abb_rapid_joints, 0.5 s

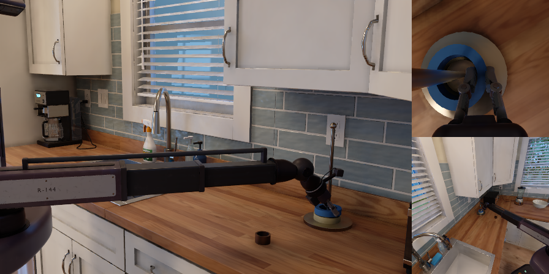R joints -15 200 205 2 -50 -3, 1024 264 52, 61 19 -77, 29 -96 -1, 12. Torso joints 617. Camera 609 -1057 531, 0 98 -17, 100 1 1
MoveAbsJ [-14.9,200.0,204.8,2.1,-50.5,-2.8], vmax, fine, tool0;
g_MoveTo 11.9;
Set_torso [616.8];

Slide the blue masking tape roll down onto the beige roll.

MoveAbsJ [-14.9,201.7,206.5,2.0,-51.6,-2.7], vmax, fine, tool0;
g_MoveTo 23.0;
